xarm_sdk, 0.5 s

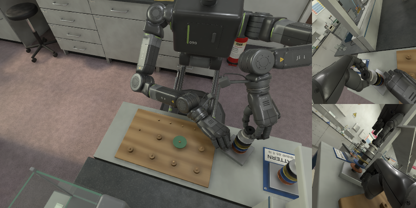R 550 169 824, 39 50 -77, 46 62 64, 0, tips 21 44 80, 17 48 124, 6 43 74, -10 40 66, -22 39 60. L 539 214 954, 0 0 -100, -83 -56 0, 24, tips 16 -27 124, 24 -65 126, 6 -66 125, -10 -40 61, -21 -40 55. Base. Camera 925 40 1513, -58 -21 -78, -28 96 -5
right.set_servo_cartesian([550.1, 169.5, 824.1, 140.5, 0.3, 142.7])
right.set_gripper_position(0)
right.move_thumb(21.1, 44.2, 80.4)
right.move_index(17.2, 47.8, 124.5)
right.move_middle(6.1, 43.5, 74.0)
right.move_ring(-10.3, 39.8, 66.0)
right.move_little(-22.1, 39.0, 59.8)
left.set_servo_cartesian([539.2, 214.2, 954.0, 179.8, 0.0, -55.8])
left.set_gripper_position(212)
left.move_thumb(16.1, -26.6, 124.0)
left.move_index(24.4, -65.5, 125.6)
left.move_middle(5.8, -65.6, 124.8)
left.move_ring(-9.7, -40.3, 61.1)
left.move_little(-20.8, -39.5, 55.0)
base.move(0.0, 0.0, 0.0)

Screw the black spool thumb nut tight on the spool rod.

right.set_servo_cartesian([549.6, 168.7, 807.4, 142.2, 0.2, 142.5])
right.move_thumb(21.6, 44.0, 79.9)
right.move_index(21.2, 28.9, 115.5)
right.move_middle(6.1, 43.5, 73.9)
right.move_ring(-10.3, 39.9, 65.8)
right.move_little(-22.0, 39.0, 59.8)
left.set_servo_cartesian([539.3, 214.9, 953.8, 179.6, 0.3, -116.0])
left.set_gripper_position(79)
left.move_thumb(16.6, -42.5, 119.5)
left.move_index(22.9, -56.0, 123.3)
left.move_middle(5.8, -57.2, 121.9)
left.move_ring(-9.7, -41.3, 57.4)
left.move_little(-21.1, -40.6, 52.3)
base.move(0.0, 0.1, 0.0)
